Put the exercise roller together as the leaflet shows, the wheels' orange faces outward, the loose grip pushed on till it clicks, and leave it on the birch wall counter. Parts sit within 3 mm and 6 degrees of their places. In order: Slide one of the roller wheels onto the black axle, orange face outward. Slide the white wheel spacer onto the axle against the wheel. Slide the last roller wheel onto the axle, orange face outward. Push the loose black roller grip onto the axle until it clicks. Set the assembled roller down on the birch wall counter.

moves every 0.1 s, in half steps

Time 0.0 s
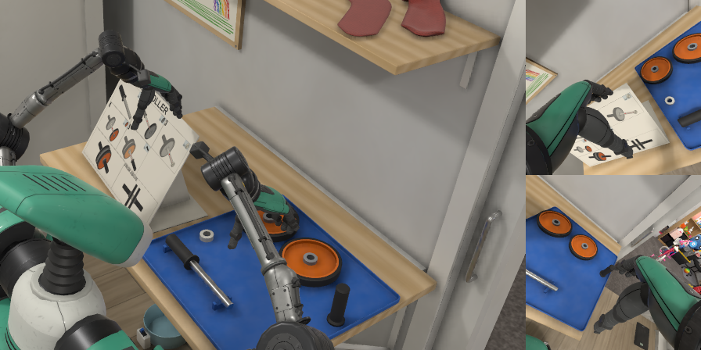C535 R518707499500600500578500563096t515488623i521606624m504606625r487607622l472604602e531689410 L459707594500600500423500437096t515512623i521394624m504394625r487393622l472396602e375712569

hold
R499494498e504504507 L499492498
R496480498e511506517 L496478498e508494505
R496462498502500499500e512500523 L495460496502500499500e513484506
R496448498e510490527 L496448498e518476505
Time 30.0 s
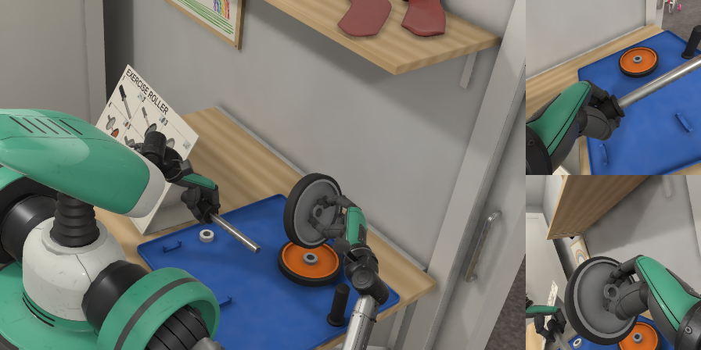C535 R551713526436532570549447569027t514526624i523566625m506570626r489543556l478542551e540745406 L493751561516593468421493439000t516458620i520443623m504450621r488448619l473442609e384731561

R514498501508496491500t506535485 L580440536468498488500
R510500505508496491500 L578452530467496487500t500483493l500503499
R504502507509496492500 L567468521468496488500
R499502508507496493500 L552478513472496490500
R497500505 L529490506483498493500
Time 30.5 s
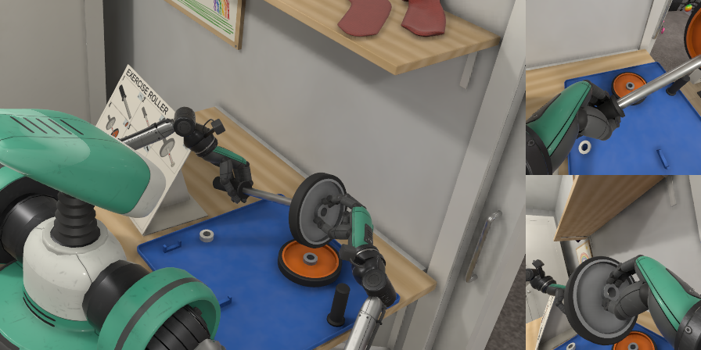C535 R553714528436532570542439567027t516526624i523566625m506569626r489543556l478542551e538749412 L511740567525579444421483441000t516458621i520443623m504450621r488448619l473443608e403733562

hold
hold
L497498500501498499500
hold
Rt503535485m500482493
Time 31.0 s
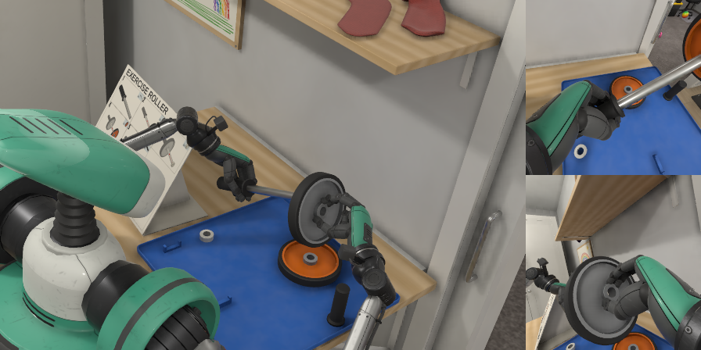C535 R553713528436532569542438567027t516526624i523566625m506569626r489543556l478542551e539749412 L513739568527577442421483441000t516458621i520443623m504450621r488448619l473443608e404733562

R499498501 L499500499
R496494504499500499500
R491490508496498496500 L499498499
R485486513495496494500
R482484516493496495500 Lt499483493i500515494
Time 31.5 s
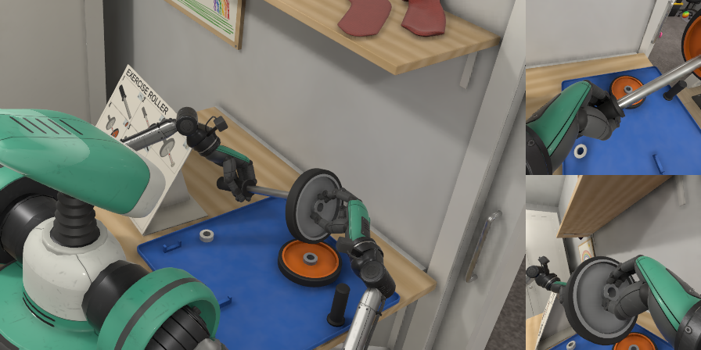C535 R551712530435536567539439569027t516526624i523566625m506569626r489543556l478542551e540747413 L513739567527577443421483441000t516458621i520443623m504450621r488448619l473443608e404733562

R482484519493496495500e522474507
R485488513493498495500t502536485e518478505
R493494507e510488502
hold
hold
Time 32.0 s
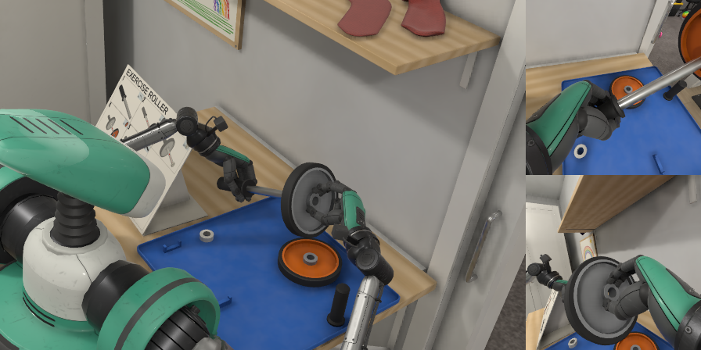C535 R549710533435540565536441572027t515526624i523566625m506569626r489543556l478542551e544743414 L513739567527577443421483441000t516458621i521444623m504450621r488448619l473443608e404733562

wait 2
R496498498
R493498498
R490498498500502497500
R489498499500504497500 Lt500484493l501503499
hold
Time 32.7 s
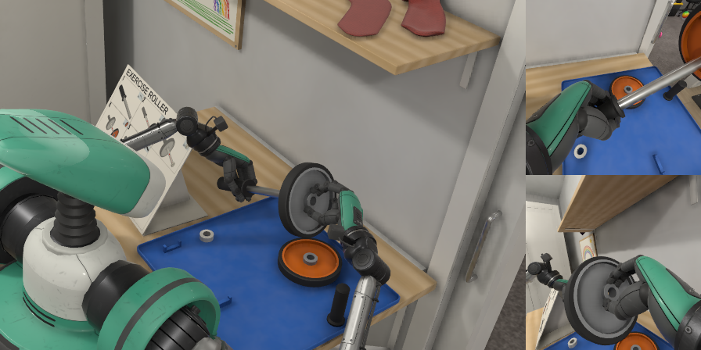C535 R547710532437540566537440571027t515526624i523566625m506569626r489543556l478542551e544743413 L513739567527577443421483441000t516458621i521444623m504450621r488448619l473443608e404733562

hold
R500498500
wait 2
R497498500
R494500502
R493502504500502497500
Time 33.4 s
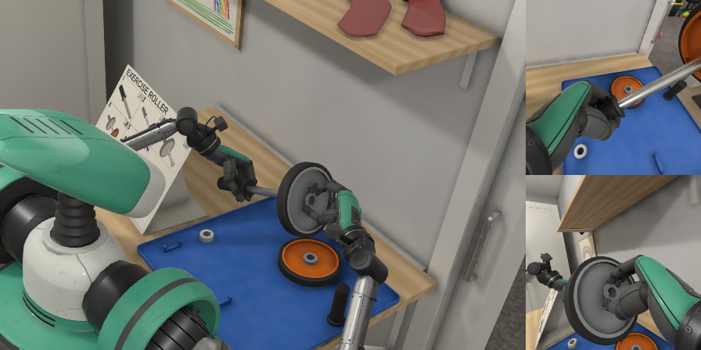C535 R547710533437540566537441571027t515526624i523566625m506569626r489543556l478542551e544743413 L513739567527577443421483441000t516458621i521444623m504450621r488448619l474443608e404733562

R493502507
R493502507500500500500
R493502507
R493504507 Lt500485494l499502500
R493504507
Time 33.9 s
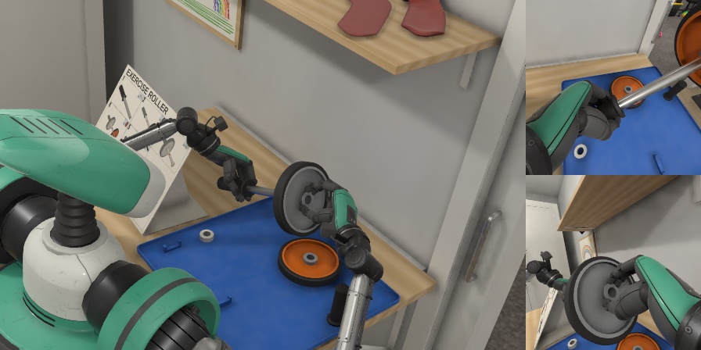C535 R545712535437541567537440571027t515526624i523566625m506569626r489543556l478542551e543744414 L513739567527577443421483441000t516459621i521444623m504450621r488448619l473443608e404733562

R491502505 Lt500483494i499516494m500502500l499503499
R491502505
R494502505
R497500503 Lt500480492i497515494
hold
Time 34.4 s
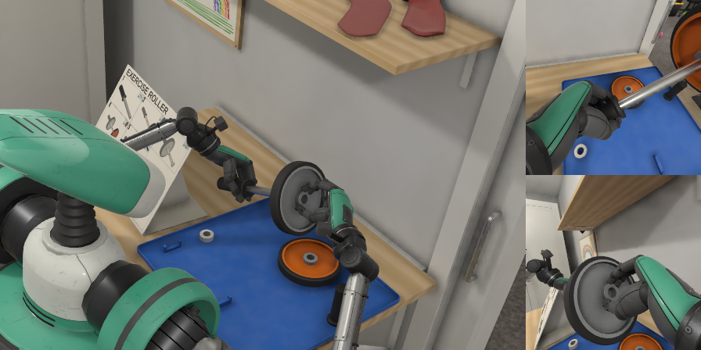C535 R543712536437541567537440571027t515526624i523566625m506569626r489543556l478542551e543744415 L513739568527577443421483440000t516460622i523444623m504452621r488448619l473444607e404733562

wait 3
R499498499
Li500517493l502503500
hold
hold
R493500504 Li497515494
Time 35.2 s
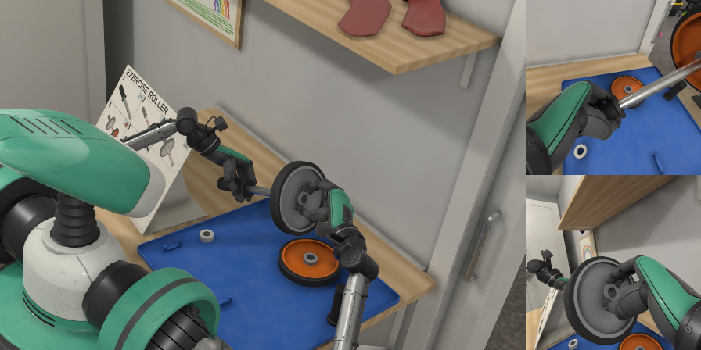C535 R543712536437541567537440571027t515526624i523566625m506569626r489543556l478542551e543744414 L513739567527577442421483441000t517460622i523445623m504452622r488448619l473444608e404733562

R487506512
R477512523
R468518531t504527491i498486496m500486495 Li500516493l502504499
R462526536501502501500t501510498i499495499m500495499
R462532536507500505500t500499500i500501500m500501500
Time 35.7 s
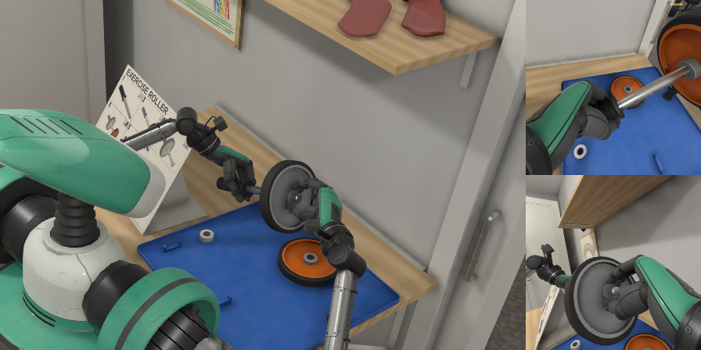C535 R538716542438540567537440571028t515526624i523567626m506570626r489543556l478542551e542746418 L513739567527577442421483441000t515460622i519445623m504452622r488448619l471444608e404733562

R470536529511500509500t500499500i500501500
R476542521516500515500t500499500i500502500m500502500
R484542515517502517500t501499500i500502500m500502500
R490540509517502517500t501497500i500504500m500504500
R496524504512500511500t501491499i500509499m500508499r500498504l501499504 Lt502480492i501518493m500501499
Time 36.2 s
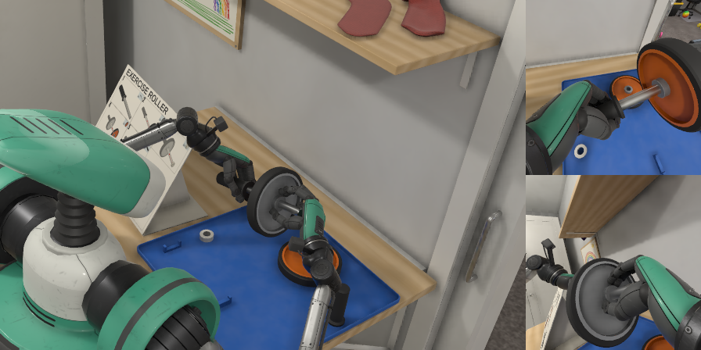C535 R532725548434524571545437563034t515522624i523570626m506573626r489543556l478542551e529759424 L513739568527577443421483441000t515459622i518444623m504452622r488448619l474447607e404733562

Rt500488499i500510500m500508499r500499503l500499503
R499500499501500501500t500493500r501498507l501498506 Li502519492l499501500
Rt500498500m501501499r501499504l500499503 Li503521492l498501500
Rm501499500
Rr500500502l500500502 Li500519492l499502500
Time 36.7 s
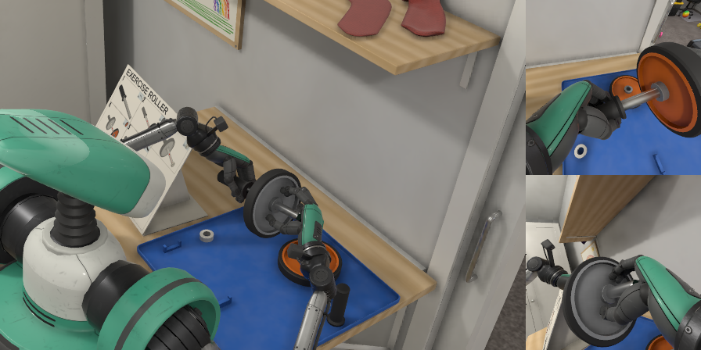C535 R532727548434520572547436561052t515513624i523579626m506580625r490540562l478540556e527761424 L513739567527577443421483441000t516460622i522444624m504452621r488448619l473447608e404733562

Lt500477490i497515493
Rt500501501r500500502
Rr500500502l501500502 Lt500475489i496512495
Rr500500502 Lt500477490i498515494
hold
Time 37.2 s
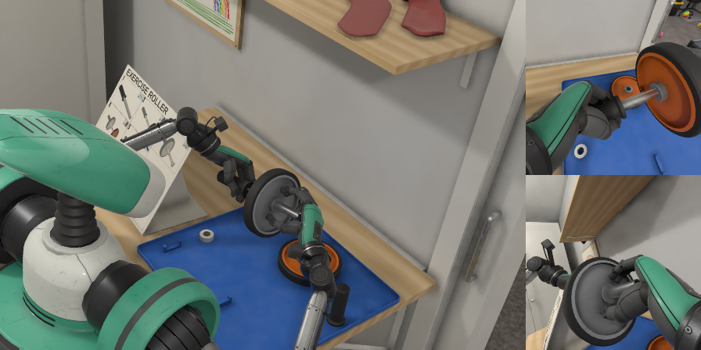C535 R532727548434521572547436561050t515514625i523579626m507579625r490540565l479539559e527761425 L513739567527578443421483441000t516460622i521445624m504452621r488448619l471449608e404733562

R505498493
R512494484 Li498517493l502502500
R523490466
R539486447e511488461
R551482434497500500500t500501500i500499500m500499500e519482449
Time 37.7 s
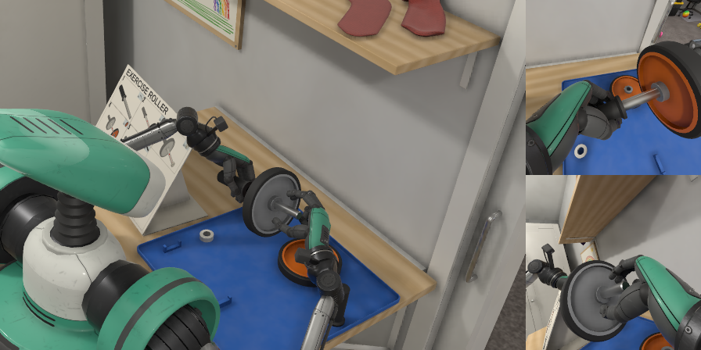C535 R536725542434521572547436561050t515514625i523579626m507579625r490540566l479539559e528760420 L513739568527578443421483441000t517461622i524445624m504452621r488448619l473449608e404733562

R558472427495500497500 L499494501
R555468432488502492500 L497488505
R544460445481504488500 L494478511i496515493l502501499
R528464465475506484500 L492466518
R508472485473506481500 L487452525
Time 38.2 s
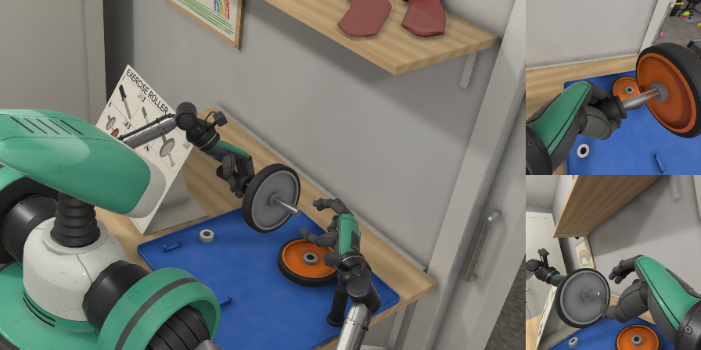C535 R548718527438535570544441568048t515515625i523579626m507579625r490540566l479539559e537749406 L512736569527578443421483441000t516460622i521445623m504452621r488448619l474449608e404731563

R490486504469508480500 L484434533e505464514
R475502520467508478500 L480424541i500517493
R461518534469508480500 L479416545
R449532548469508480500 L477414547
R441540557469508480500 L477412547i496514494l499501499
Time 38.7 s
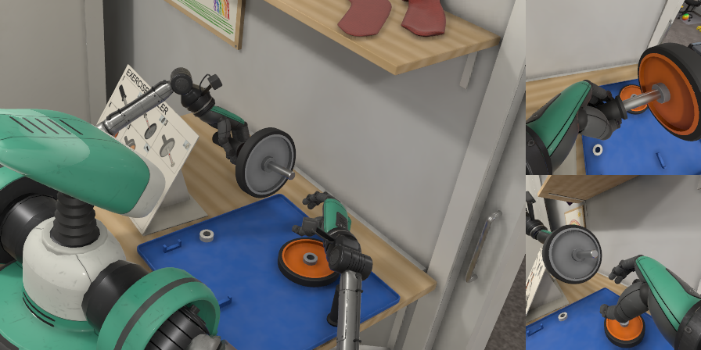C535 R542721532451563560539454580048t515515625i523579626m507579625r490540566l479539559e548732405 L507718580527578443421483440000t516461622i524446623m504452621r488448619l475449608e407721566

R434548564471508480500 L479414545
R431554567473508481500 L479420543499500499500
R429556568474508483500 L481426538t502478491i499516493
R429558568474506483500 L484434533
R428560569475506484500 L487444528
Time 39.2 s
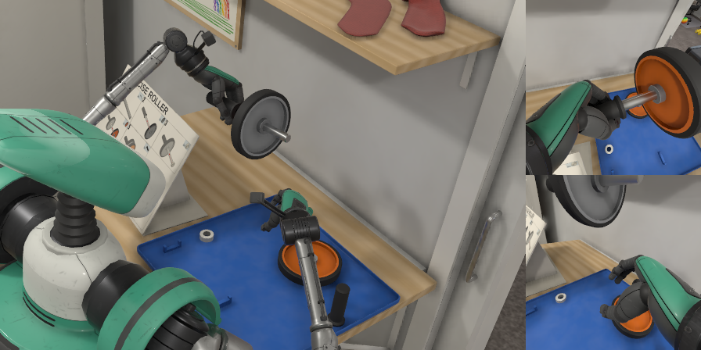C535 R526736548466582546538468587048t515515625i523579626m507579625r490540566l479539559e549736428 L502698590527577442421483441000t515459622i519445623m504452621r488448619l474450607e412709568

R429560568475506484500 L489454523t503479491i500517492l499500501
R431562567477506483500 L490462519
R431562567477506483500e464502601 L492472515
R431564567476506482500 L495480510t502479491i503519492l500498501
R432564565474506483500 L497486505
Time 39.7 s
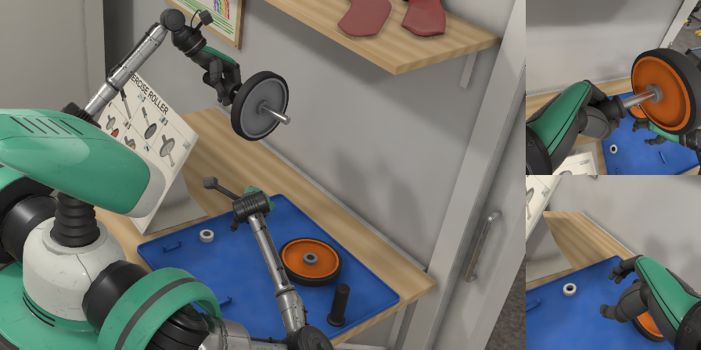C535 R510752565480594528540481590048t515515625i523579626m507578625r490540566l479539559e540738454 L500690595527577443421483440000t515459622i518445623m504452621r488448619l473449608e415702568

R434566564474506483500
R437566561473508481500 Li499516493l499501500
R440566556473508481500
R446564551474506483500e429470579
R456560541480504486500e442458567 Li503518492m500501500l500499501
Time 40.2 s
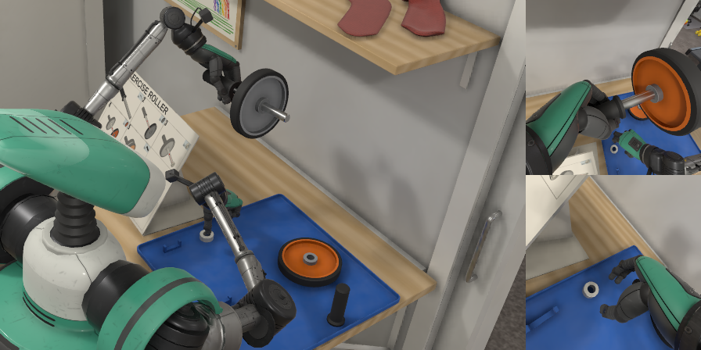C535 R496769579496600506543497590048t515515625i523579626m507578625r490540566l479539559e522734477 L500690595527577443421483440000t514459622i517446623m504452621r488448619l472449608e415702568

R471544528486504491500e460462546 L499496499
R487522512
Li499516494
hold
R500500497
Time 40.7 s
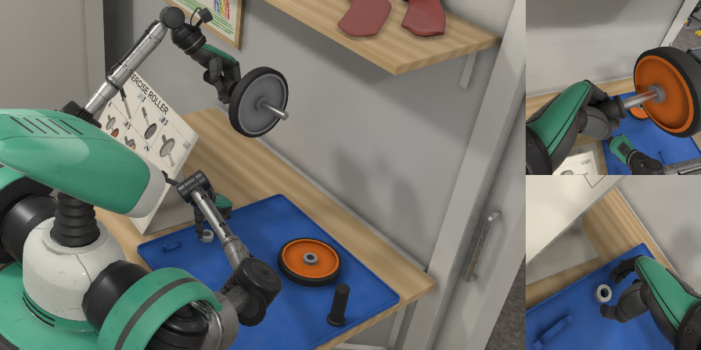C535 R492775583500600500545500589048t515515625i523579626m507579625r490540566l479539559e517729483 L500689595527577443421483440000t515459622i519446623m504452621r488448619l472447609e415702568

Lt502479491i502518492m500502500l500502499
Lt502478491i503520491l501501499
Lt502479491i502519491l500501500
R499500501 L497498497i499517492
hold
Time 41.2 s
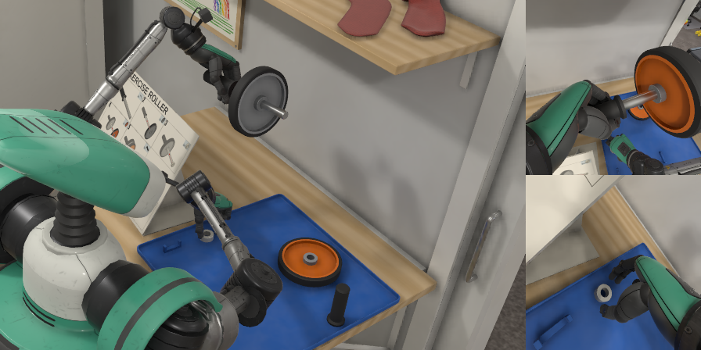C535 R492775583500600500545500589048t515515625i523579626m507579625r490540566l479539559e517730483 L500690595527577443421483440000t515459622i521447623m504453622r488448619l472448609e415702568

Lt501478490i498515493m501501499
Li495510496l500501499
Lt501477490m500502499l500503499
R500500497t500502500i500498500m500498500 Li500516493l501501500
R500504497t500505499i500497499m500497499 Li499516493
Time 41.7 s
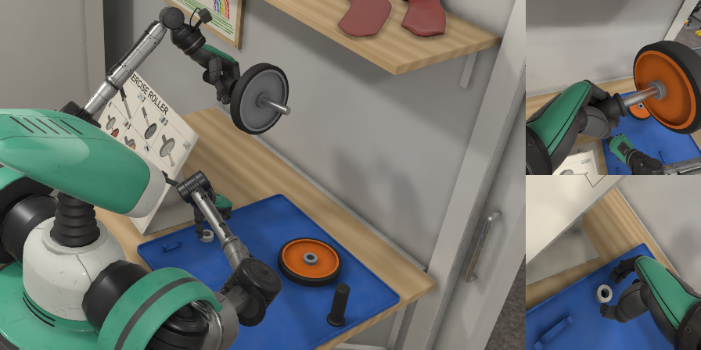C535 R492775583500600500545500589048t515515625i523578626m507578625r490540566l479539559e517730483 L500690595527577443421483440000t514457621i521448623m504452622r488448619l472450609e415702568

R501510499t500502500i500498500m500498500e504492502 Lt503479491l499500500
R500518500e503490503 Lt503478490i500517492l500500499
R501522501e503492503 Li502518491
R500522500e500496503 Ll501500500
R500516500e501496501
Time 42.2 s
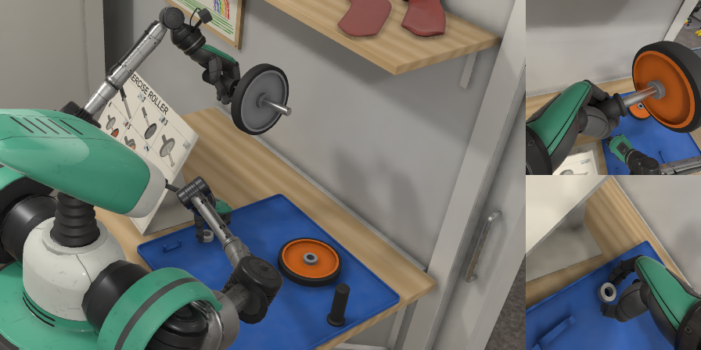C535 R492780583500600500545500589044t515517625i523576626m507576625r490540566l479539559e517728483 L500690595527577443421483440000t514457622i521449622m504452622r488448619l473449608e415702568

R500508500e501496501 Li499516493l500499501
hold
Ll500501500
Rt500503500i500497500m500497500
Rt500509500i500491500m500492500 Li502518491
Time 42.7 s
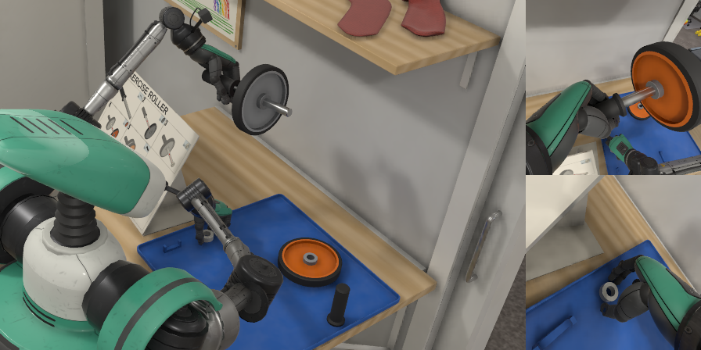C535 R492781583500600500545500589043t515518625i523576626m507576625r490540566l479539559e518728483 L500690595527577443421483440000t513457622i518447623m504452622r488448619l473450609e415702568

Rt500512500i500487500m500488500
Rt500512500i500487500m500488500
Rt500506498i500497499m500499499
Rt502521493i499492496m499495496r500500498l500500498
Rt504534486i498486494m499489493r500500497
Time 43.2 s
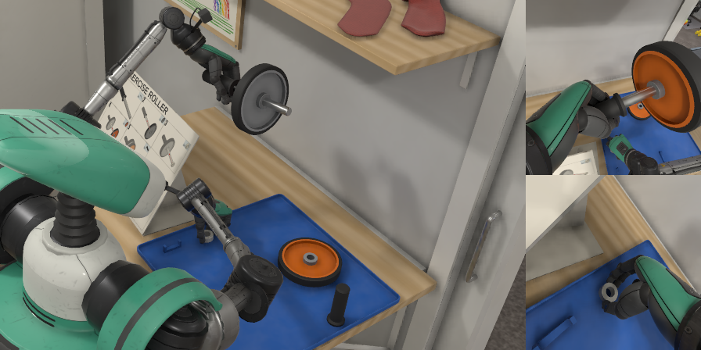C535 R492781583500600500545500589029t514525625i524569626m507568625r490540566l479539559e518728483 L500690595527577443421483440000t514457622i519448623m504452622r488448619l473450609e415702568

Rt505536486i497482494m499485494l500500497
Ri497479494m499483494r500500497
Rr500500497l501501498
Rl501501498
Rt504534486r500500497l501501498
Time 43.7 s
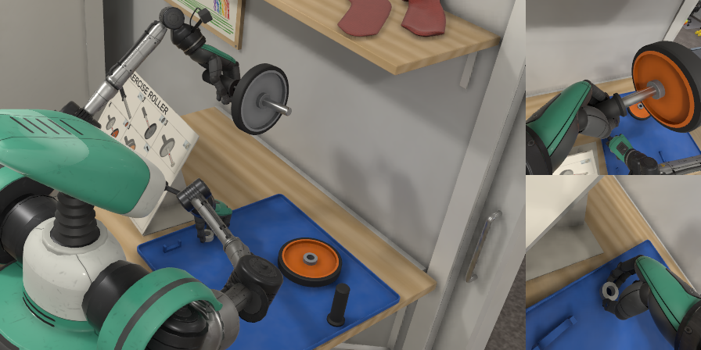C535 R493781583500600500545500589027t515526624i524569626m505567625r490540561l479540555e518728483 L500690595527577443421483440000t514457622i519448623m504452622r488448619l473450609e415702568

hold
Rm500485494r500500497l500500498
hold
Rr499501498l500500498
R500498497
hold
Ri497479493r500501499l500501499
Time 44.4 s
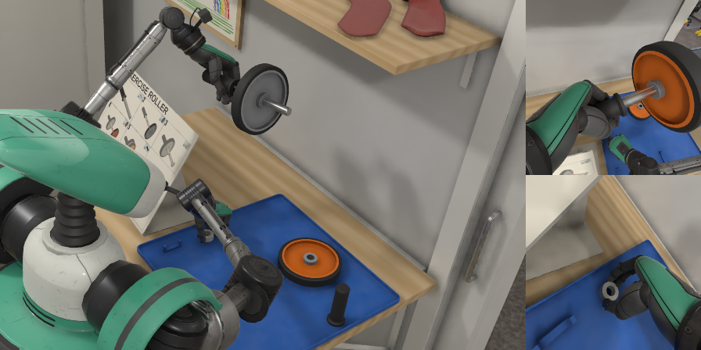C535 R493781583500600500545500589027t515526624i524569626m506567625r490541557l479541552e518728483 L500690595527577443421483440000t514457622i519448623m504452622r488448619l473450609e415702568

hold
hold
R500490500r500502499
R501478499e510482499 L500502497
R506462495505500503500e527472495 L502510493
R512452489509502510500e542478481 L504518489
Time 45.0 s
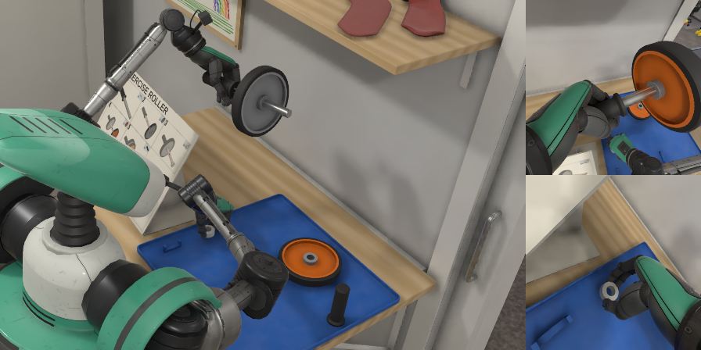C535 R493776583498600502545499589027t515526624i524569626m506567625r490543556l478542551e520725483 L500691594527577443421483440000t514457622i519448623m504452622r488448619l473450609e415703568

R524444479514502519500e559492461 L507526483
R532440469520504525500e570504443 L508532479
R545438457522504528500e575514425 L508536479
R554440449524504530500e572526412 L508538479
R564438443525504531500 L508536479
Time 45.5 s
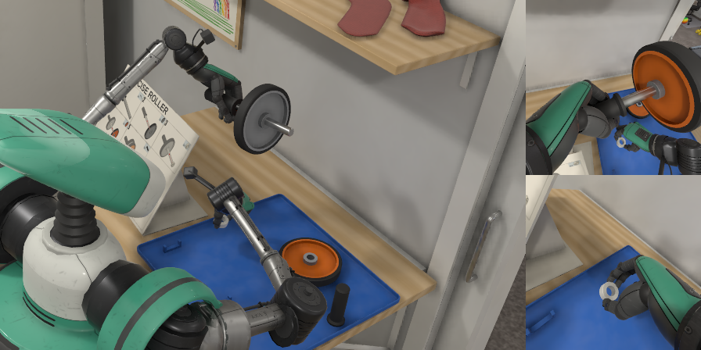C535 R503761574477595521549493587027t515526624i524569626m506567625r490543556l478542551e537726468 L502700590527577443421483440000t514457622i519448623m504452622r488448619l473450609e412710568

R568440438525504531500 L507536478
R572440434524502530500 L507534481
R575442431522502528500 L507534481
R578446431522504528500e540494385 L507536481e485520498
R579448430524504530500 L507534481
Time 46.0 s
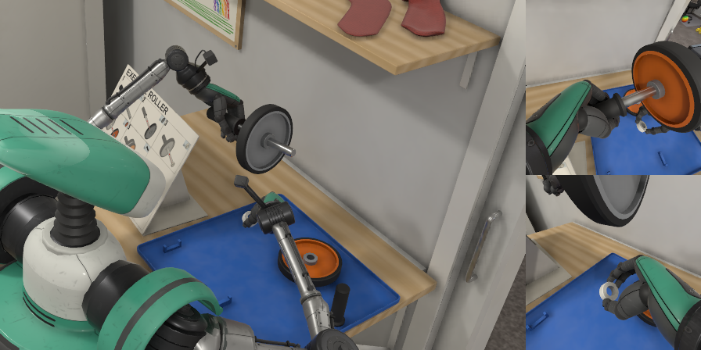C535 R520746558456580540554488583027t515526624i524569626m506567625r490543556l478542551e550729441 L504710585527577443421483441000t514457622i519448623m504452622r488448619l473450609e409716568

R579448430524504530500 L505534482
R579450430524502530500 L507536481
R576452432525502528500 L507536481
R573456435527504530500 L507536481
R565460440525504531500 L507538481
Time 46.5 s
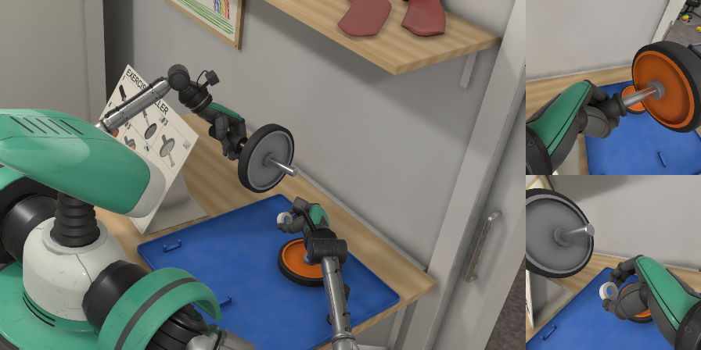C535 R539733542440556557560485578027t515526624i524569626m506567625r490543556l478542551e553725414 L506720580527577443421483441000t514457622i519448623m504452622r488448619l473450609e406722566

R559462445525504531500 L508538479
R549468456525504531500 L508536479
R540474467525504531500 L507538481
R525480480525502531500 L507538481
R510486494525502528500 L508540479
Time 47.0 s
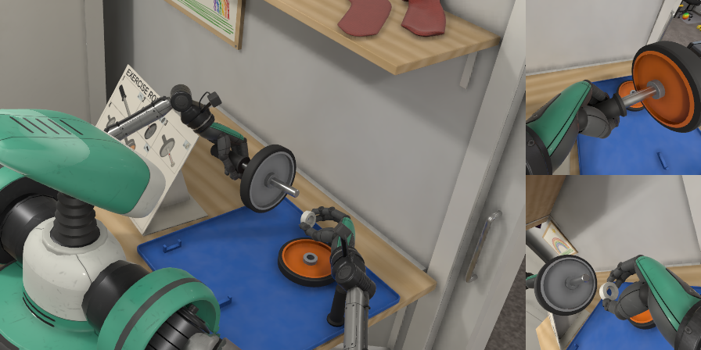C535 R549725534432529567566485574027t515526624i524569626m506567625r490543556l478542551e550727402 L508729575527577443421483441000t514457622i519448623m504452622r488448619l473450609e404727565

R495492507523504525500e481544506 L510540478
R486496515516504521500e487536512 L508536479
R488496511509502513500e491522511 L504522486
hold
Lt505478490i500517493l500499500
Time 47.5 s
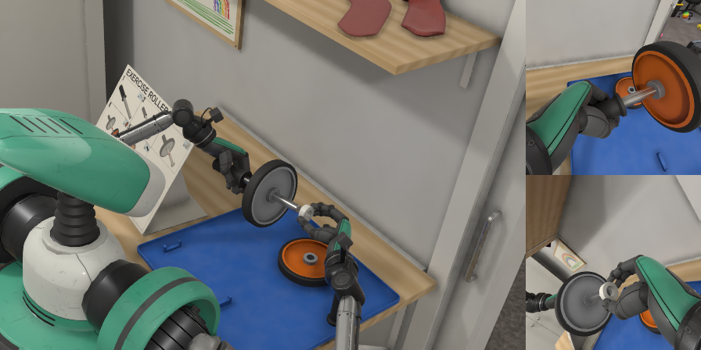C535 R547723536430510571570486570027t515526624i524569626m506567625r490543556l478542551e546735403 L510736571527577442421483441000t514457622i519448623m504452622r488448619l473450609e403731563

hold
hold
R497500503
R494500505
R491500505500500497500
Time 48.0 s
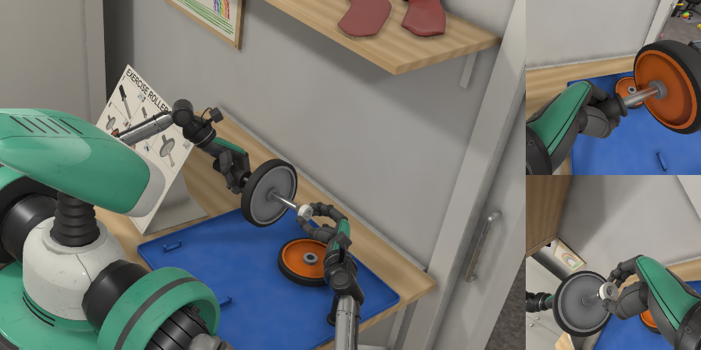C535 R547723536430510571570487571027t515526624i524569626m506567625r490543556l478542551e546735403 L510736571527577442421483441000t515457622i521448623m504453622r488448619l473449609e403731563

R491500505
R493500504499502499500
R494500505
R493500504
R493498507
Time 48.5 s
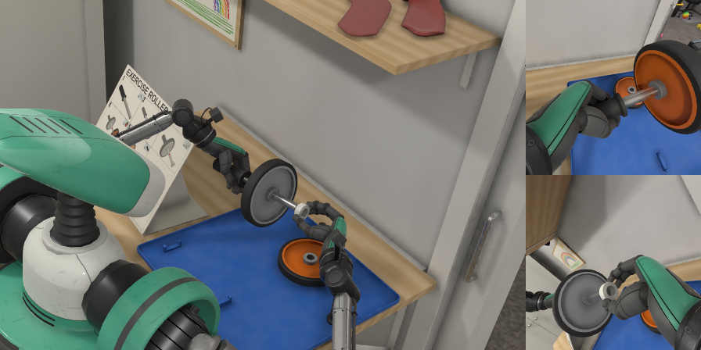C535 R545724538431511571570486570027t515526624i524569626m506567625r490543556l478542551e547733404 L510736571527577442421483441000t515457622i521448623m504453622r488448619l473449609e403731563

R491500508i497478492
R491500508
R490500506
R500498497 L499498499
hold
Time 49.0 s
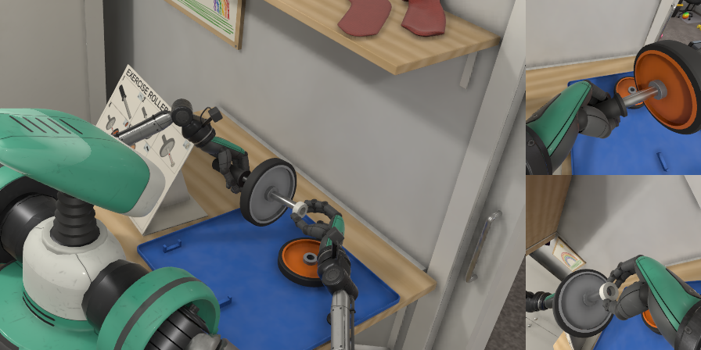C535 R544723539431511571570486570027t514526624i524568625m506567625r490543556l478542551e548733405 L510736572527577442421483441000t515457622i521448623m504453622r488448619l473449609e402731563

hold
L501496499
hold
hold
R499500496
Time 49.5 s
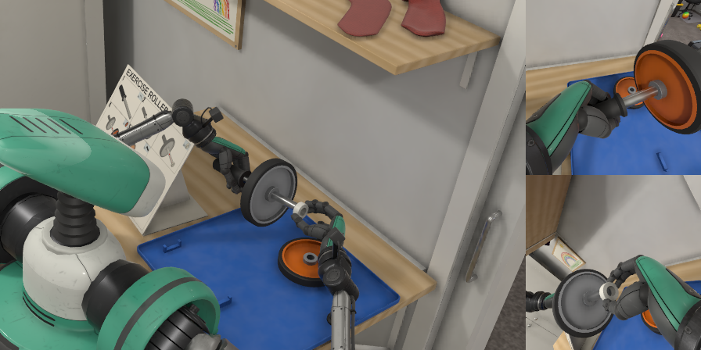C535 R544723539431511571570486570027t514526624i523568625m506567625r490543556l478542551e548733405 L510736572527577442421483441000t515457622i521448623m504453622r488448619l473449609e403731563

R502500493
R503496492499502499500
R503492492497504497500 Lt505477489i498518491m501503498
R498490491495504494500
R496490493495504494500
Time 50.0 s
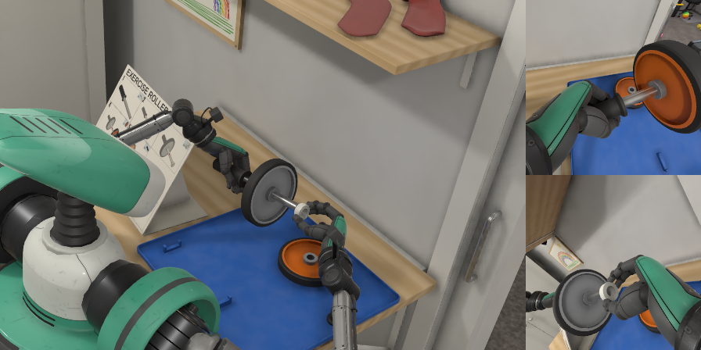C535 R545723537433515573571486569027t514526624i523568625m506567625r490543556l478542551e549729402 L510736572527577442421483441000t515457622i521448623m504453622r488448619l473449609e403731563

R498492494
hold
hold
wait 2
R499500501500498500500
R498500504501496501500
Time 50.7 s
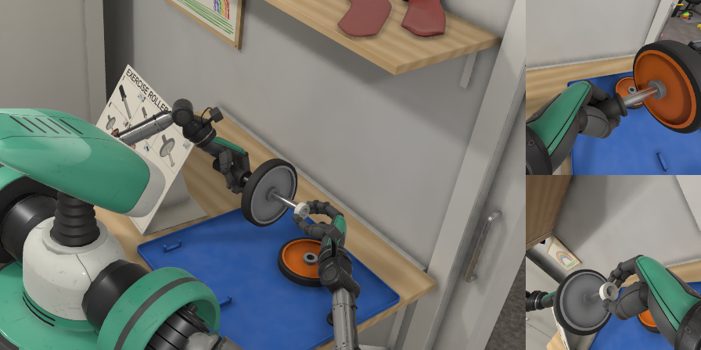C535 R545722536433516573571486569027t514526624i523568625m506567625r490543556l478542551e550726402 L510736572527577442421483441000t515457622i521448623m505453622r488448619l473449609e403731563

R500500506503496503500
R501500507503496503500
R495500507
R493500507
R493500507
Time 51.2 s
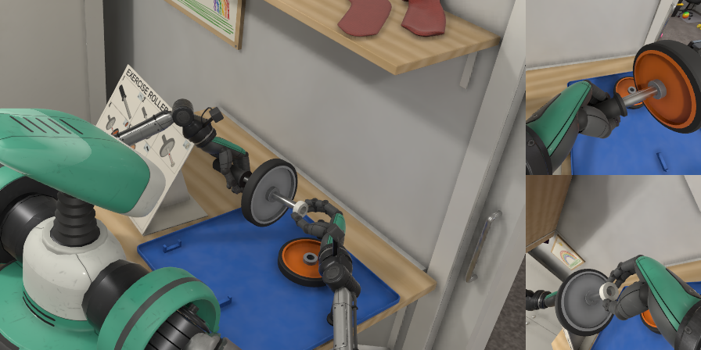C535 R544722538431514571570486570027t514526624i523568625m506567625r490543556l478542551e549730404 L510736572527577442421483441000t515457622i521448623m505453622r488448619l473449609e403731563

R493500507
R493500507
R491502508
R491500508
R493500507
